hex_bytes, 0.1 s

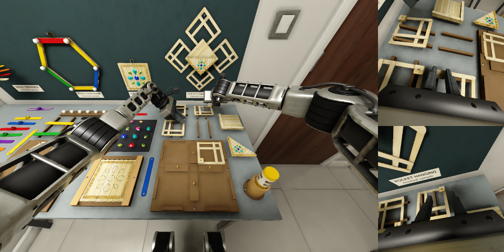R 124 390 564, 0 72 70, 100 1 -1, 41. L -33 438 474, 65 76 -2, -4 0 -100, 20. Base. Head 0 46. Camera 471, 0 72 70, 100 0 0

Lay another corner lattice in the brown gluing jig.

800800800800800800A008818327C08278017D7FFF800800800800800
